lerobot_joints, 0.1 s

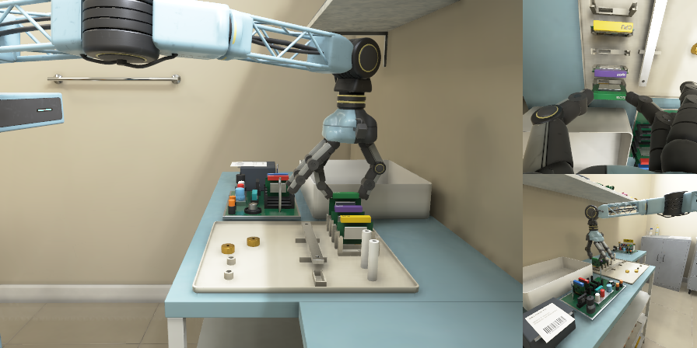R joints 25 88 83 65 95 -85 33, 905 83 100, -2 0 -100, -99 -12 2, 54, tips 0 -40 176, 30 118 163, 0 37 178, -30 118 163. Torso joints 589. Camera 830 -856 321, -12 97 -20, 99 12 0
{"j1.pos": 25.3, "j2.pos": 88.3, "j3.pos": 83.0, "j4.pos": 65.1, "j5.pos": 95.2, "j6.pos": -85.4, "j7.pos": 32.6, "grip.pos": 36, "thumb_x.pos": 0.0, "thumb_y.pos": -40.1, "thumb_z.pos": 175.9, "index_x.pos": 30.3, "index_y.pos": 117.7, "index_z.pos": 162.6, "middle_x.pos": 0.0, "middle_y.pos": 37.5, "middle_z.pos": 178.2, "ring_x.pos": -30.3, "ring_y.pos": 117.7, "ring_z.pos": 162.8, "t1.pos": 588.7}

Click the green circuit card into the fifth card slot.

{"j1.pos": 25.4, "j2.pos": 87.0, "j3.pos": 83.5, "j4.pos": 65.5, "j5.pos": 96.1, "j6.pos": -86.5, "j7.pos": 32.7, "grip.pos": 26, "thumb_x.pos": 0.0, "thumb_y.pos": -31.7, "thumb_z.pos": 174.4, "index_x.pos": 30.3, "index_y.pos": 111.1, "index_z.pos": 167.6, "middle_x.pos": 0.0, "middle_y.pos": 25.4, "middle_z.pos": 175.6, "ring_x.pos": -30.3, "ring_y.pos": 112.8, "ring_z.pos": 166.2, "t1.pos": 588.7}
